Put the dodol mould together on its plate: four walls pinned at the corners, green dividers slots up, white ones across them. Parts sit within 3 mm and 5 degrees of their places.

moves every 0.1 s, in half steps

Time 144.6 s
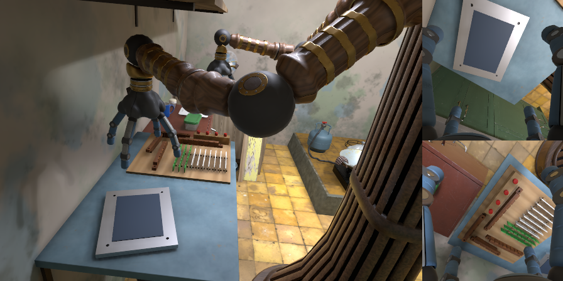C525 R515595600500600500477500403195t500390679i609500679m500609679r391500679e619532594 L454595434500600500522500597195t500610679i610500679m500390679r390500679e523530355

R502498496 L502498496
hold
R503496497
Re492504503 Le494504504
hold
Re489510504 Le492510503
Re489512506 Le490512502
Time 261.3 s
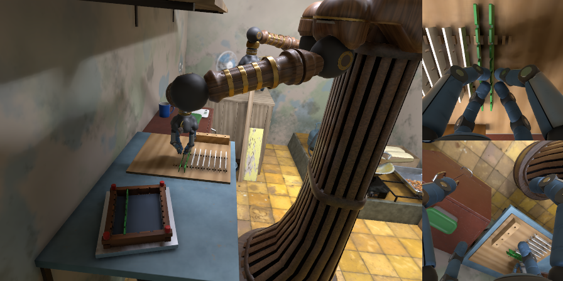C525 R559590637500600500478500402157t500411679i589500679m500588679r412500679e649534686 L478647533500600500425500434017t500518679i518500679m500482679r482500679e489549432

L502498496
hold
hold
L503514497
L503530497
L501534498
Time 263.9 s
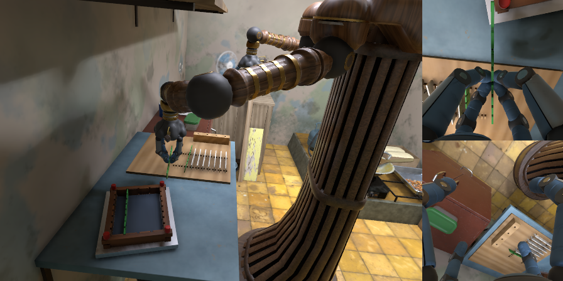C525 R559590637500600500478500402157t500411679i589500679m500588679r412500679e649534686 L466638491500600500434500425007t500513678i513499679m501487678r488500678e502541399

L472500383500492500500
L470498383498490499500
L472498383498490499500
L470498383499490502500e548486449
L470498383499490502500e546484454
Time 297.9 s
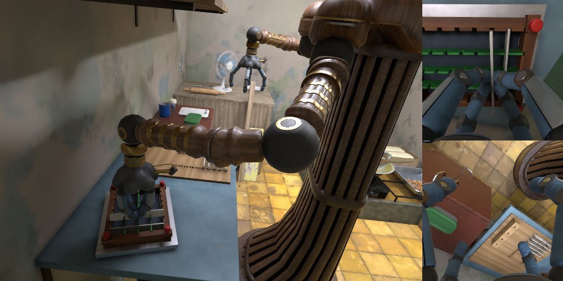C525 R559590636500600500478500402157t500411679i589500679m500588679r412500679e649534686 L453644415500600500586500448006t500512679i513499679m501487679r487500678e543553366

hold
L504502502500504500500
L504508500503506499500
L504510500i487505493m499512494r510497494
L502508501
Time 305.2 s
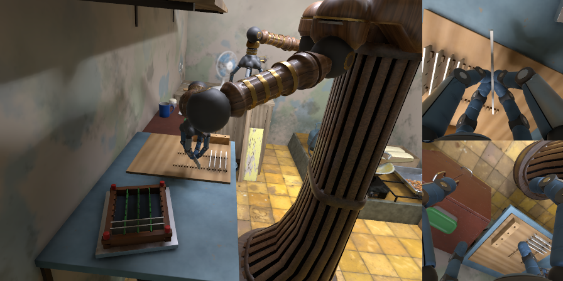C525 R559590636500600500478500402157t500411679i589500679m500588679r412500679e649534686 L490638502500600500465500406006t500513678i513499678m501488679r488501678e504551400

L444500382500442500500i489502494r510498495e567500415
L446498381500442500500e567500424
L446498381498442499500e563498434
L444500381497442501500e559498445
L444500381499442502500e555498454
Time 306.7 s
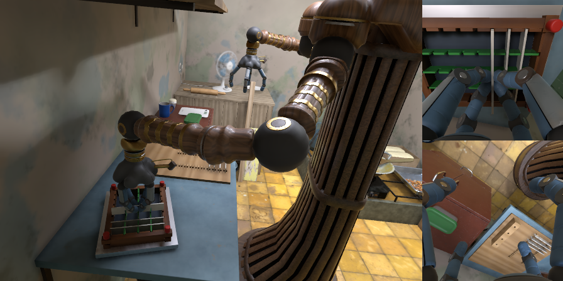C525 R559590636500600500478500402157t500411679i589500679m500588679r412500679e649534686 L451644422501600501585500448006t500513678i513500678m501488679r488501678e539554369

hold
hold
hold
Lt501492496i488503494m498512494
L501498503
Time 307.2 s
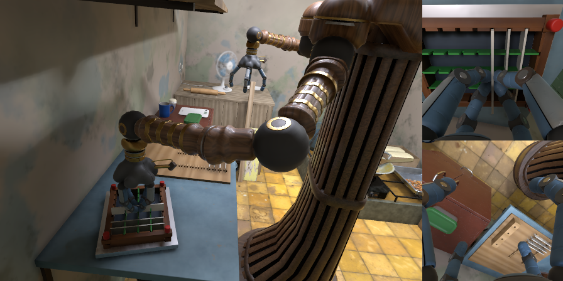C525 R559590636500600500478500402157t500411679i589500679m500588679r412500679e649534686 L451644422500600500585500448006t500513678i513500679m501488679r487501678e539554369

hold
hold
hold
L502502501
L502506501499500502500
L503508499
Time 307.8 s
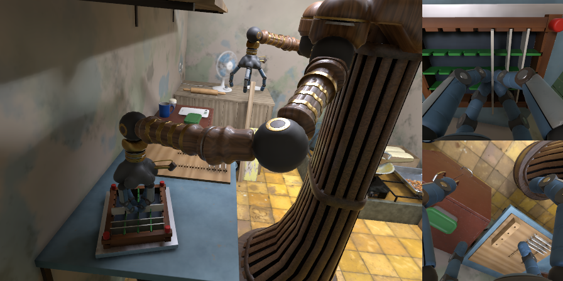C525 R559590636500600500478500402157t500411679i589500679m500588679r412500679e649534686 L451645423500600500585500447006t500513679i513500679m501488679r487501678e539555369

L503508499
L501508498
L500510500
L502510501
L503510499
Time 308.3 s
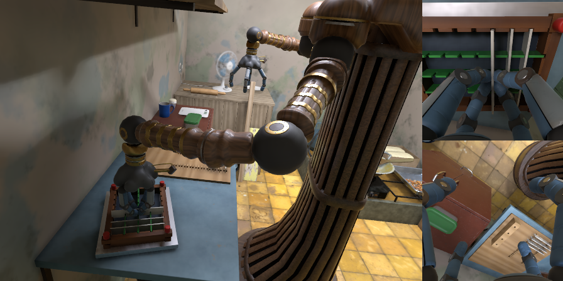C525 R559590636500600500478500402157t500411679i589500679m500588679r412500679e649534686 L451648423500600500585500447006t500513679i513500679m501488679r487501678e539556370

L503508499
L504506502
Lt501492495i488504493r510496494
L502500501
hold
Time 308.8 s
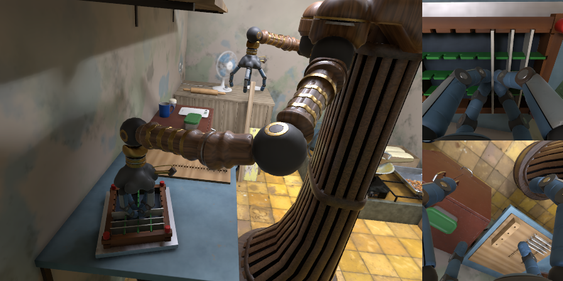C525 R559590636500600500478500402157t500411679i589500679m500588679r412500679e649534686 L451649423499600500585500447006t500513678i513500679m501488679r487501678e539557370

hold
Lt501494497i491503495m498509495r508497496
Lt500498499i497501499m499503499r503499499
Lt500501500i501500500m500499500r499500500
Lt500501500i501500500m500499500r499500500
Lt500502499i502500499m500498499r498499499
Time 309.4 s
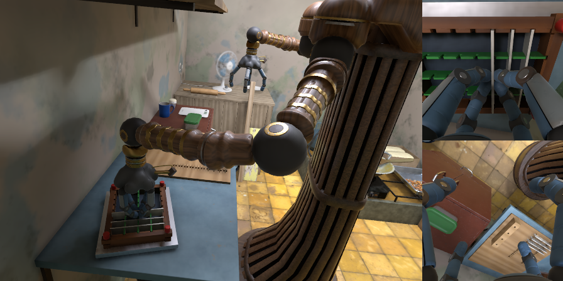C525 R559590636500600500478500402157t500411679i589500679m500588679r412500679e649534686 L451649423500600500585500447009t500515679i514499679m501486680r486502679e539557370

Lt500502500i502500500m500498500r497499500
Lt500505500i506500500m499493500r494499500
Lt500506500m499493500
L503498499t500504500m499495500
Lt500501500
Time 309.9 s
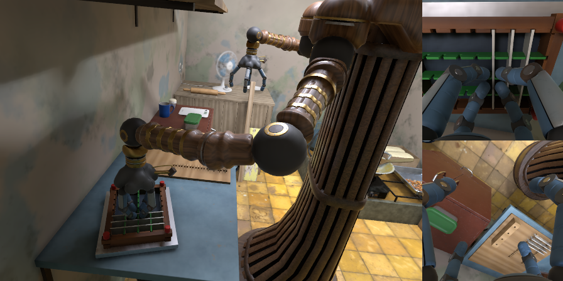C525 R559590636500600500478500402157t500411679i589500679m500588679r412500679e649534686 L451649423500600500585500447022t500521678i520499679m500480679r480501679e539557370

L503494499
L502476501
L506458507500504500500t500498500i498501500m500502500r502499500
L523456538500518500500t500498499i496501498m500504498r503499498e491474496
L541466572500536500500t500495498i491500496m500509496r508500496e484478502
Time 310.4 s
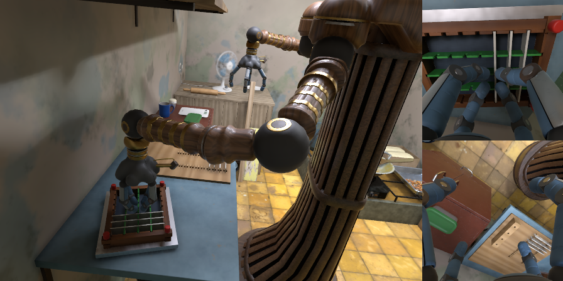C525 R559590636500600500478500402157t500411679i589500679m500588679r412500679e649534686 L453642426499600500582501443019t500519678i519500679m500481679r481500678e539553369

L554480597500548500500t500501500i499500499m500501499r501500499e476486509
L560492608500554500500t500498500i497500499m500504499r503500499e469494517
L563498612501556498500t500496498i495500497m500506497r505500497e464500524
L562500614501556498500t500494497i492500496m500509496r508500496e457500529
L563500612501556498500t500502502i504500503m500495503r496500503e449500537
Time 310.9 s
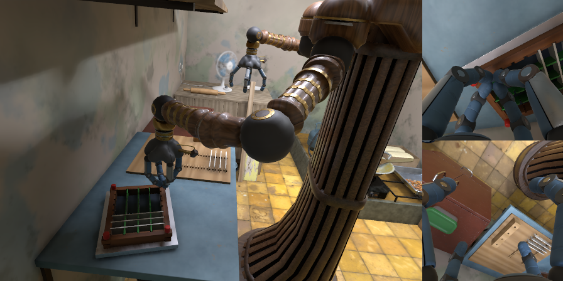C525 R559590636500600500478500402157t500411679i589500679m500588679r412500679e649534686 L469640455499600500544500410006t500514676i512500675m500489675r488500675e531551373

L563498612501556498500t500502501i503500502m500498501r497500502e444502544
L563498612501556498500t500499499i498499499m500502498r502500499e442506549
L563498612500554500500t500502501i503500502m500496502r497500502e436504558
L563500612500554500500t500502502i504500502m500495502e432502567
L561500611501556498500e433506576
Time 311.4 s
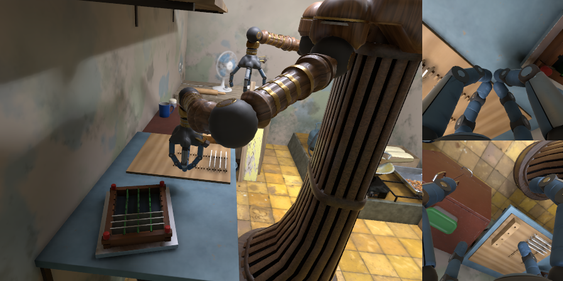C525 R559590636500600500478500402157t500411679i589500679m500588679r412500679e649534686 L484640483499600499497499400011t500517677i515500677m500486677r485500677e514552388

L561498611503556499500e433506585
L564498610503556499500e435504592
L564500610501554498500e436506603
L562502609501554498500e442508610
L558510599502550501500e453508606
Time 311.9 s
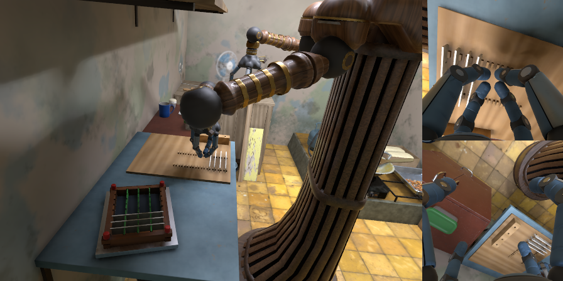C525 R559590637500600500478500402157t500411679i589500679m500588679r412500679e649534686 L503640517500600499442499418017t500518679i518500679m500482679r482500679e496553415

L547520583502542501500
L532530553503528499500
L518532525503514499500
L507520505
hold
